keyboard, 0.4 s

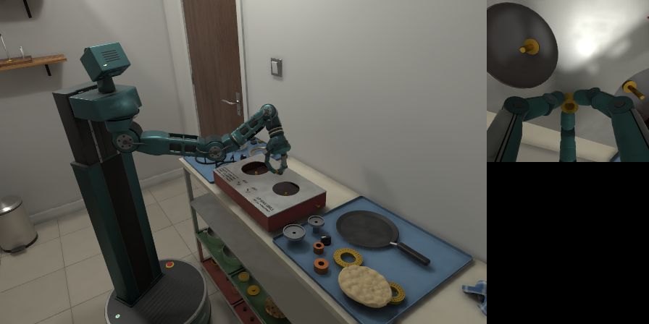R 103 668 1202, 0 100 2, -40 -1 91, 15, tips 0 -13 152, 15 8 152, -15 9 152. Base. Camera 789, -3 46 89, 100 7 0

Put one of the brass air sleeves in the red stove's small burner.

> d15 f9 s74 e6 x15
